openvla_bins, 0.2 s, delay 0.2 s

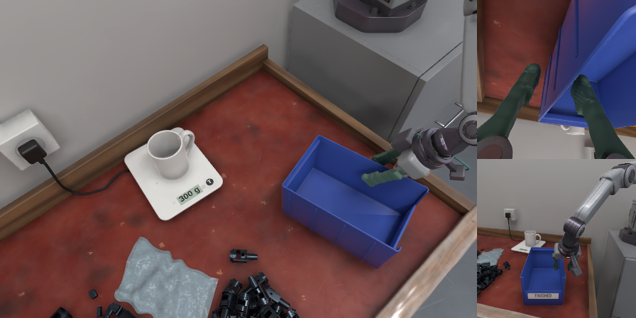R 280 21 696, -37 30 88, -56 68 -47, 40. Camera 716, -6 -55 -83

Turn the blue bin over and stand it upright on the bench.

128 124 123 128 128 127 204
